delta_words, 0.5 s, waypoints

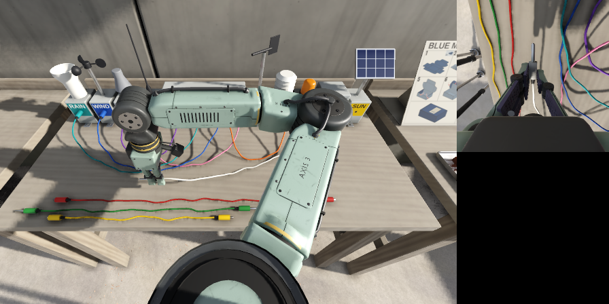R -206 499 319, -9 100 0, -1 0 100, 13. Base. Head 0 50. Camera 563, 0 77 64, 100 0 0

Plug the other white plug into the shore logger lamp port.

R right 30 up 32 away 43 cw 23 close 13 B500500500 E501499
